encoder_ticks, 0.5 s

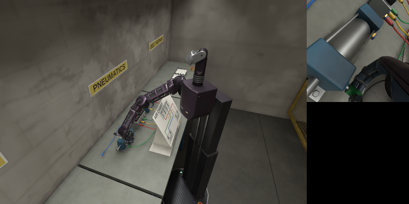R joints 61 23 -111 47 -93 69 -14, 481 -216 61, 18 23 -96, -69 -66 -29, 9, tips 10 30 104, 18 51 105, 5 52 105, -9 36 47, -18 35 43. Torso joints 933. Base. Camera 632 725 1132, -31 -77 -56, -93 38 0
2741,2304,789,2583,990,2832,1892,9,10,30,104,18,51,105,5,52,105,-9,36,47,-18,35,43,933,0,0,2048

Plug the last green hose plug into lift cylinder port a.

2730,2257,808,2447,1013,2843,1800,0,20,70,76,16,30,94,4,30,93,-9,36,47,-18,35,43,933,0,0,2048
